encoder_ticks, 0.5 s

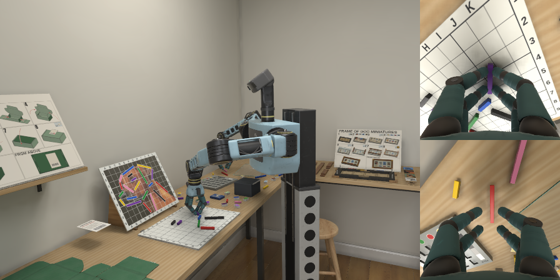R joints 68 123 -102 78 -70 64 -63, 105 -710 57, 0 2 -100, -98 -20 -1, 25, tips 19 -20 131, 19 21 131, -19 20 131, -19 -20 131. L joints 90 8 -112 90 -90 68 -81, 412 -32 23, 0 0 -100, -96 -28 0, 5, tips 19 11 131, 19 -10 131, -19 -11 131, -19 10 131. Torso joints 656. Base. Camera 600 1410 585, -18 -97 -15, -98 19 -4
2827,3450,887,2938,1255,2779,1332,25,19,-20,131,19,21,131,-19,20,131,-19,-20,131,3074,2136,779,3075,1023,2826,1121,5,19,11,131,19,-10,131,-19,-11,131,-19,10,131,656,0,0,2048

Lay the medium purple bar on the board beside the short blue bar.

2848,3410,826,2877,1272,2740,1292,25,19,-20,131,19,21,131,-19,20,131,-19,-21,131,3072,2134,778,3071,1024,2827,1120,0,19,6,129,19,-3,129,-19,-4,128,-19,3,128,656,0,0,2048
